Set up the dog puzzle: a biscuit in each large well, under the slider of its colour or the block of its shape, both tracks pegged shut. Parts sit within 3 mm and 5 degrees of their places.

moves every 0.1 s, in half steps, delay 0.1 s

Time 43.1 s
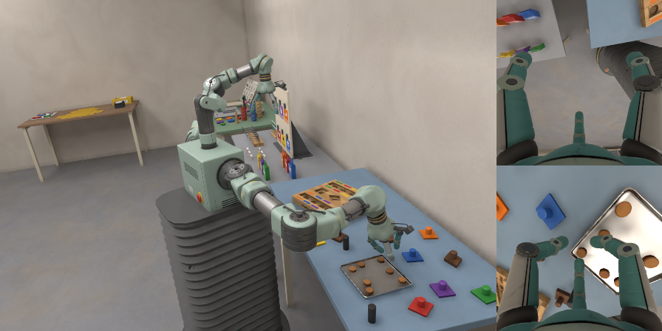C521 R597691496533594512412535469040t500473646i524514647m476514647e517633456 L517608711500600500547500412142t500582647i571459647m429459647e451571702

R497532465
R498514486
hold
hold
hold
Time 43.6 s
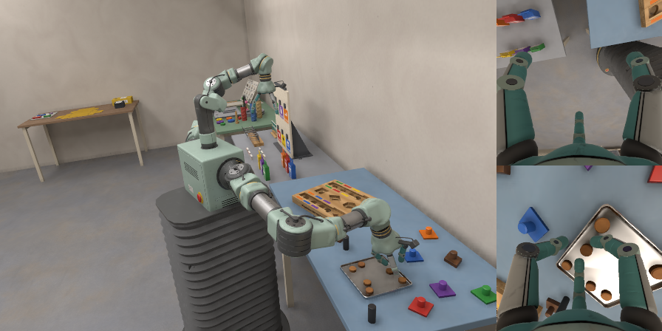C521 R597696490533594512411535470040t500473646i524514647m476514647e513635454 L518608711500600500547500412142t500582647i571459647m429459647e451571702

hold
hold
R498496503
R496496505
hold
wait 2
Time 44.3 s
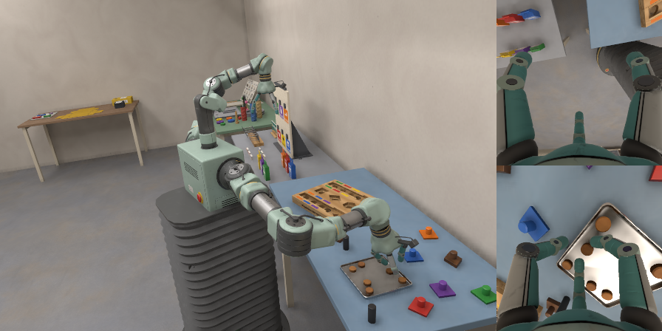C521 R597696490533594511411535470040t500473646i524514647m476514647e513635454 L518608711500600500547500412142t500582647i571459647m429459647e451571702

R496502505
R493508509
R493514509
R493518505
R496516502
R497512500
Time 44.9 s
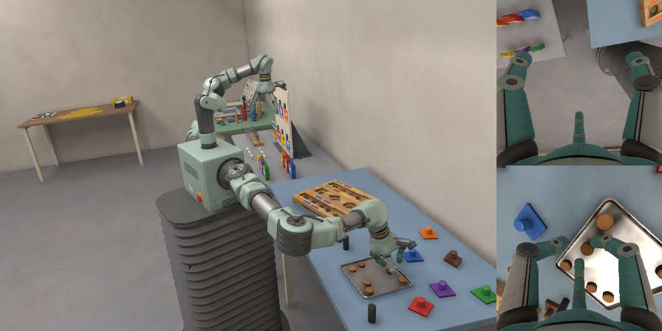C521 R596699491533594511411535470040t500473646i524514647m476514647e514635454 L518608711500600500547500412142t500582647i571459647m429459647e451571702

R498506499
hold
R497498500
hold
Rm501500500
Rt500504500i497498500m503498500
Rt500511500i491495500m510495500
